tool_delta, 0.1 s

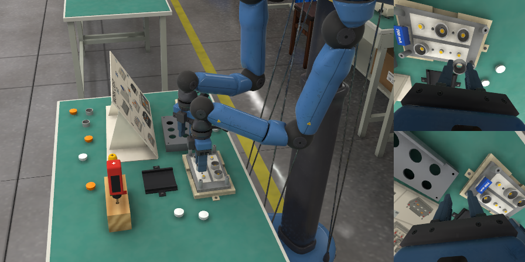R -26 995 1461, 0 100 0, 83 0 -55, 38. L 24 996 1281, 0 100 0, 20 0 -98, 31. Base. Camera 1089, 1 56 83, 100 -1 0

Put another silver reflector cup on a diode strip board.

R500500500500500500500 L502498500500500500497 B500500500
